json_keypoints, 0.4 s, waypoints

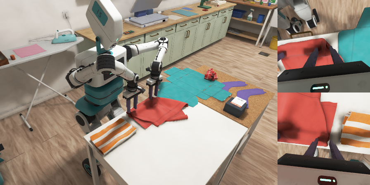R 293 -1 206, 0 -1 -100, -17 -98 1, 50. L 332 219 207, 0 0 -100, 17 98 0, 50. Base. Camera 903 -832 1099, -45 67 -59, 82 58 3
{"right": {"points": [293.4, -0.2, 326.4, 299.5, 33.6, 206.2, 287.3, -35.7, 206.7]}, "left": {"points": [332.3, 218.9, 327.3, 338.5, 253.4, 207.3, 326.3, 184.2, 207.3]}, "base": [0.0, 0.0, 0.000]}

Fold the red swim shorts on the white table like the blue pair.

{"right": {"points": [335.1, -9.1, 402.3, 328.8, 25.0, 282.2, 340.8, -44.3, 282.5]}, "left": {"points": [375.6, 215.6, 402.7, 369.3, 249.8, 282.6, 381.0, 180.6, 282.8]}, "base": [0.0, -0.2, 0.000]}
